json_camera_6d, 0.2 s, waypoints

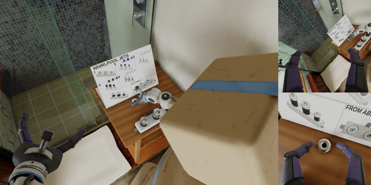R -24 46 1178, -46 13 88, 68 -59 44, 66, tips 0 -41 146, 0 41 146. L -231 90 479, -13 -44 89, 89 35 30, 126, tips 0 75 146, 0 -74 147. Base. Camera 1036, 3 -57 -82
{"right": {"position": [-0.024, 0.046, 1.178], "rotation": [-0.577, -0.795, -0.187, 0.676, -0.593, 0.438], "gripper": 0.066, "thumb": [0.000, -0.041, 0.146], "index": [0.000, 0.041, 0.146]}, "left": {"position": [-0.231, 0.090, 0.479], "rotation": [0.443, -0.828, -0.344, 0.887, 0.349, 0.302], "gripper": 0.126, "thumb": [0.000, 0.075, 0.146], "index": [0.000, -0.074, 0.147]}, "base": [0.000, 0.000, 0.000]}

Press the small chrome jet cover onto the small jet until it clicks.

{"right": {"position": [-0.023, 0.046, 1.179], "rotation": [-0.578, -0.794, -0.189, 0.675, -0.595, 0.437], "gripper": 0.065, "thumb": [0.000, -0.041, 0.146], "index": [0.000, 0.041, 0.146]}, "left": {"position": [-0.231, 0.090, 0.479], "rotation": [0.444, -0.827, -0.344, 0.886, 0.350, 0.303], "gripper": 0.126, "thumb": [0.000, 0.075, 0.146], "index": [0.000, -0.074, 0.147]}, "base": [0.000, 0.000, 0.000]}
